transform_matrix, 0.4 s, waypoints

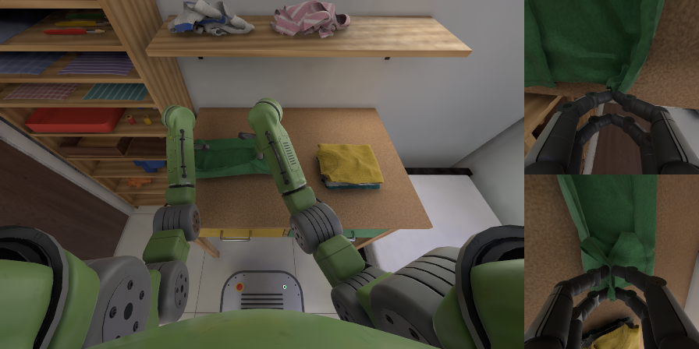R 580 -16 925, 32 -3 -95, 95 -8 32, 0, tips 19 -8 144, 18 7 144, -18 8 144, -18 -8 144. L 562 315 865, 3 25 -97, -100 -5 -5, 0, tips 18 8 144, 18 -6 143, -18 -5 143, -18 5 142. Base. Head 0 57. Camera 104 1 1502, 54 0 -84, 0 -100 0
right matrix: 0.083 0.945 0.315 0.580 0.997 -0.078 -0.030 -0.016 -0.004 0.317 -0.949 0.925; gripper: 0.000; thumb: 0.019 -0.008 0.144; index: 0.018 0.007 0.144; middle: -0.018 0.008 0.144; ring: -0.018 -0.008 0.144
left matrix: 0.063 -0.997 0.035 0.562 -0.968 -0.052 0.247 0.315 -0.245 -0.049 -0.968 0.865; gripper: 0.000; thumb: 0.018 0.008 0.144; index: 0.018 -0.006 0.143; middle: -0.018 -0.005 0.143; ring: -0.018 0.005 0.142
base: 0.000 0.000 0.000
head: -0.001 1.000

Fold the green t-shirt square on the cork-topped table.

right matrix: 0.083 0.945 0.317 0.580 0.997 -0.078 -0.030 -0.016 -0.004 0.318 -0.948 0.926; thumb: 0.019 0.011 0.133; index: 0.018 -0.022 0.126; middle: -0.018 -0.021 0.126; ring: -0.018 0.021 0.126
left thumb: 0.018 -0.011 0.133; index: 0.018 0.021 0.126; middle: -0.018 0.021 0.126; ring: -0.018 -0.021 0.126
base: 0.054 -0.001 0.000
